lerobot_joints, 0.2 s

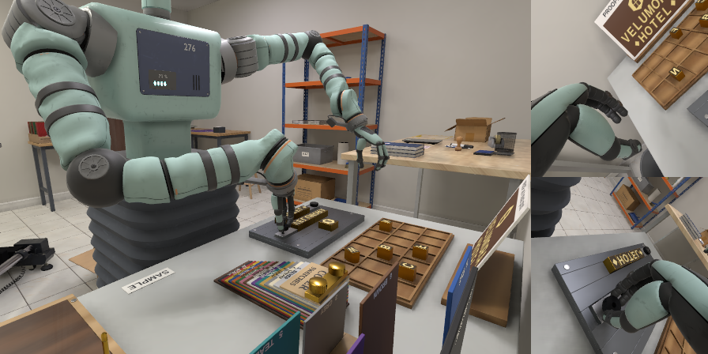R joints 39 10 -53 88 87 -87 -22, 323 94 47, 0 0 -100, -34 94 0, 17, tips 12 26 104, 17 56 105, 3 55 105. L joints 88 102 -124 121 35 -28 88, 385 425 143, 0 0 -100, -100 0 0, 34, tips 13 -16 105, 20 -63 105, 5 -63 106. Torso joints 318. Base. Camera 714 -420 303, -64 74 -22, 76 65 0
{"right_j1.pos": 38.9, "right_j2.pos": 9.7, "right_j3.pos": -52.8, "right_j4.pos": 88.4, "right_j5.pos": 86.7, "right_j6.pos": -87.2, "right_j7.pos": -22.3, "right_grip.pos": 21, "right_thumb_x.pos": 12.3, "right_thumb_y.pos": 25.6, "right_thumb_z.pos": 104.2, "right_index_x.pos": 17.1, "right_index_y.pos": 56.0, "right_index_z.pos": 104.9, "right_middle_x.pos": 2.9, "right_middle_y.pos": 54.7, "right_middle_z.pos": 104.9, "left_j1.pos": 87.5, "left_j2.pos": 102.2, "left_j3.pos": -124.3, "left_j4.pos": 121.1, "left_j5.pos": 34.8, "left_j6.pos": -27.6, "left_j7.pos": 87.9, "left_grip.pos": 43, "left_thumb_x.pos": 13.0, "left_thumb_y.pos": -16.0, "left_thumb_z.pos": 104.6, "left_index_x.pos": 19.9, "left_index_y.pos": -63.0, "left_index_z.pos": 105.4, "left_middle_x.pos": 5.5, "left_middle_y.pos": -63.0, "left_middle_z.pos": 105.5, "t1.pos": 317.8, "forward.pos": 0.0, "left.pos": 0.0, "turn_left.pos": 0.0}

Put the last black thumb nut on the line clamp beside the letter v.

{"right_j1.pos": 38.7, "right_j2.pos": 9.6, "right_j3.pos": -52.9, "right_j4.pos": 88.0, "right_j5.pos": 86.5, "right_j6.pos": -86.9, "right_j7.pos": -22.8, "right_grip.pos": 3, "right_thumb_x.pos": 13.7, "right_thumb_y.pos": 37.4, "right_thumb_z.pos": 101.0, "right_index_x.pos": 17.5, "right_index_y.pos": 47.9, "right_index_z.pos": 103.0, "right_middle_x.pos": 3.3, "right_middle_y.pos": 52.4, "right_middle_z.pos": 103.5, "left_j1.pos": 87.5, "left_j2.pos": 102.2, "left_j3.pos": -124.3, "left_j4.pos": 121.1, "left_j5.pos": 34.8, "left_j6.pos": -27.6, "left_j7.pos": 87.9, "left_grip.pos": 43, "left_thumb_x.pos": 13.1, "left_thumb_y.pos": -16.0, "left_thumb_z.pos": 104.6, "left_index_x.pos": 19.3, "left_index_y.pos": -62.7, "left_index_z.pos": 105.3, "left_middle_x.pos": 5.5, "left_middle_y.pos": -62.9, "left_middle_z.pos": 105.6, "t1.pos": 317.8, "forward.pos": 0.0, "left.pos": 0.0, "turn_left.pos": 0.0}
